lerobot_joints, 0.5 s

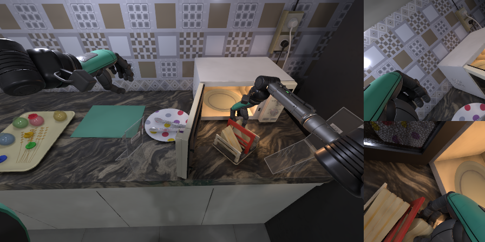R joints 66 17 -55 40 64 -74 -31, 611 -176 112, -24 -23 -94, 65 68 -33, 16, tips 15 31 125, 24 63 126, 6 61 125, -10 40 65, -21 39 59. L joints 133 94 -123 141 51 -45 50, 441 228 382, 48 -14 -87, -84 22 -50, 26, tips 15 -27 124, 21 -67 126, 4 -67 125, -12 -68 122, -28 -70 109. Torso joints 422. Base. Head 8 43. Camera 85 12 597, 72 11 -68, 15 -99 0
{"right_j1.pos": 65.9, "right_j2.pos": 16.8, "right_j3.pos": -54.5, "right_j4.pos": 40.2, "right_j5.pos": 63.9, "right_j6.pos": -73.8, "right_j7.pos": -31.1, "right_grip.pos": 17, "right_thumb_x.pos": 14.7, "right_thumb_y.pos": 30.6, "right_thumb_z.pos": 125.4, "right_index_x.pos": 24.2, "right_index_y.pos": 62.5, "right_index_z.pos": 125.7, "right_middle_x.pos": 6.1, "right_middle_y.pos": 61.5, "right_middle_z.pos": 125.5, "right_ring_x.pos": -9.9, "right_ring_y.pos": 40.2, "right_ring_z.pos": 64.8, "right_little_x.pos": -21.4, "right_little_y.pos": 39.5, "right_little_z.pos": 58.6, "left_j1.pos": 133.5, "left_j2.pos": 94.0, "left_j3.pos": -123.3, "left_j4.pos": 140.8, "left_j5.pos": 51.1, "left_j6.pos": -44.8, "left_j7.pos": 49.8, "left_grip.pos": 27, "left_thumb_x.pos": 15.4, "left_thumb_y.pos": -26.8, "left_thumb_z.pos": 123.8, "left_index_x.pos": 21.3, "left_index_y.pos": -67.3, "left_index_z.pos": 125.6, "left_middle_x.pos": 4.1, "left_middle_y.pos": -67.2, "left_middle_z.pos": 125.2, "left_ring_x.pos": -12.2, "left_ring_y.pos": -67.8, "left_ring_z.pos": 121.7, "left_little_x.pos": -27.8, "left_little_y.pos": -69.5, "left_little_z.pos": 109.4, "t1.pos": 422.4, "forward.pos": 0.0, "left.pos": 0.0, "turn_left.pos": 0.0, "pan.pos": 8.5, "tilt.pos": 42.8}

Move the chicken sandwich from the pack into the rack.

{"right_j1.pos": 65.0, "right_j2.pos": 15.5, "right_j3.pos": -54.4, "right_j4.pos": 37.2, "right_j5.pos": 63.5, "right_j6.pos": -71.5, "right_j7.pos": -32.8, "right_grip.pos": 1, "right_thumb_x.pos": 14.7, "right_thumb_y.pos": 34.5, "right_thumb_z.pos": 124.7, "right_index_x.pos": 23.6, "right_index_y.pos": 60.9, "right_index_z.pos": 125.5, "right_middle_x.pos": 6.0, "right_middle_y.pos": 60.1, "right_middle_z.pos": 125.2, "right_ring_x.pos": -9.9, "right_ring_y.pos": 40.0, "right_ring_z.pos": 65.0, "right_little_x.pos": -20.6, "right_little_y.pos": 39.9, "right_little_z.pos": 58.1, "left_j1.pos": 133.5, "left_j2.pos": 93.9, "left_j3.pos": -123.3, "left_j4.pos": 140.8, "left_j5.pos": 51.0, "left_j6.pos": -44.8, "left_j7.pos": 49.9, "left_grip.pos": 27, "left_thumb_x.pos": 15.4, "left_thumb_y.pos": -27.4, "left_thumb_z.pos": 123.9, "left_index_x.pos": 21.4, "left_index_y.pos": -68.1, "left_index_z.pos": 125.6, "left_middle_x.pos": 4.1, "left_middle_y.pos": -67.8, "left_middle_z.pos": 125.1, "left_ring_x.pos": -12.2, "left_ring_y.pos": -67.9, "left_ring_z.pos": 121.8, "left_little_x.pos": -27.8, "left_little_y.pos": -68.9, "left_little_z.pos": 109.4, "t1.pos": 422.4, "forward.pos": -0.1, "left.pos": -0.1, "turn_left.pos": 0.0, "pan.pos": 8.5, "tilt.pos": 42.8}
